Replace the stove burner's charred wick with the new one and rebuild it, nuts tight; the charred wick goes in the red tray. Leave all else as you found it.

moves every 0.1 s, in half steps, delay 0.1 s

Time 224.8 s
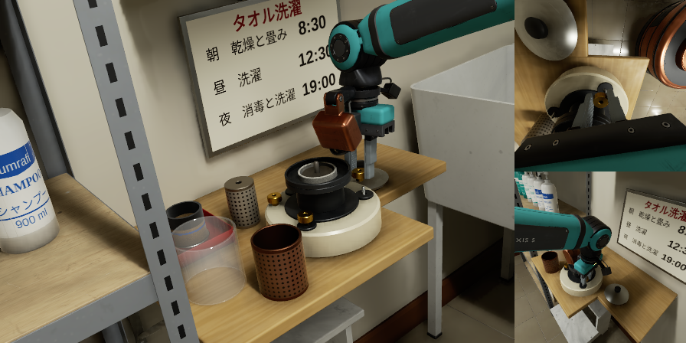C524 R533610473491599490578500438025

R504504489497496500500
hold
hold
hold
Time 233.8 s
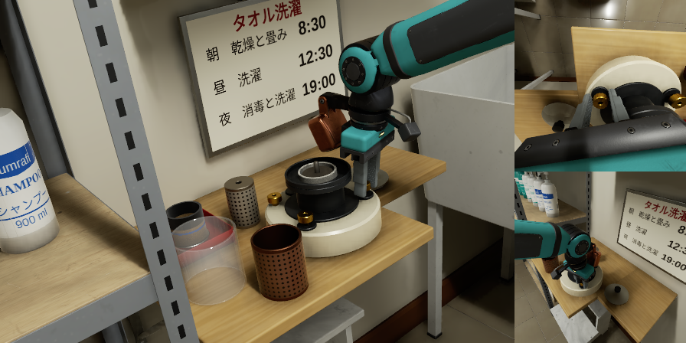C524 R533615470489599508441500419031

R502498503500382500500
R502498504501376502500
R500498502498372502500
R500498504500368500500
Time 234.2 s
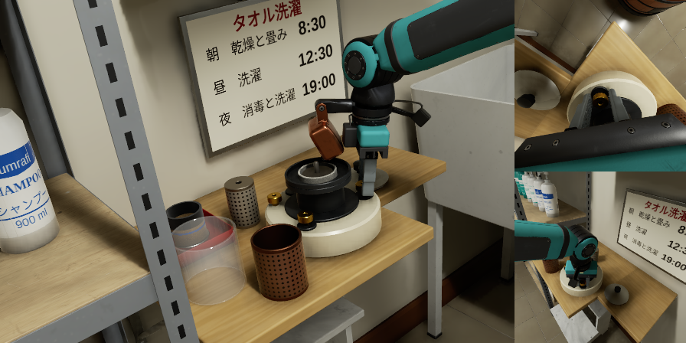C524 R534615471486599500506500400031

R497498504500366500500
R499498502500376500500
R500498500500418500500
R501496499500460500500
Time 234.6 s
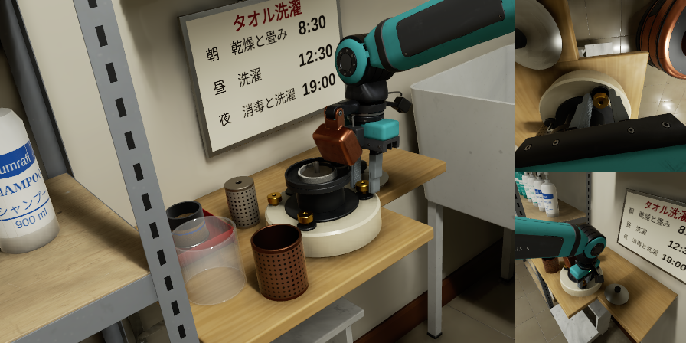C524 R533615471490599490573500432031

hold
hold
hold
R500498497500546500485
